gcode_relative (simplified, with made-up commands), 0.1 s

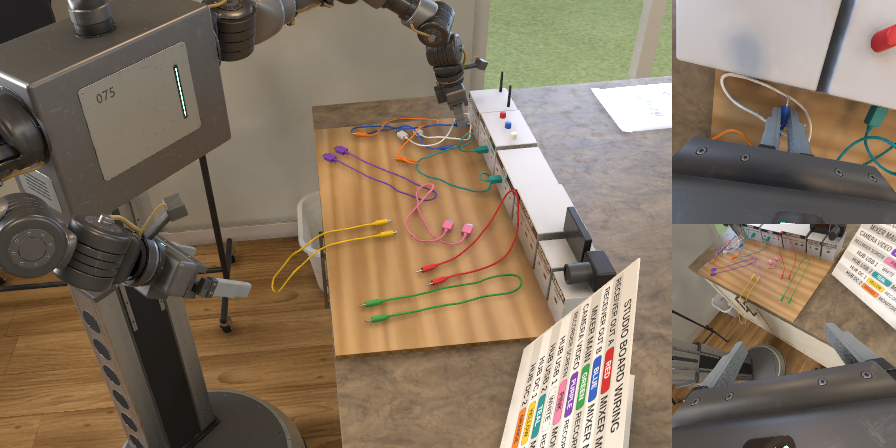R 432 -145 357, 4 75 -66, 100 -6 0, 110. L 251 833 65, 18 16 -97, 68 -73 0, 11. Base. Camera 1078 -603 1028, -52 59 -62, 77 63 -6

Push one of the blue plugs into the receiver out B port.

T2 G91 G1 X-1.3 Y0.1 Z8.1 A0.0 B0.0 C0.0 S8.1
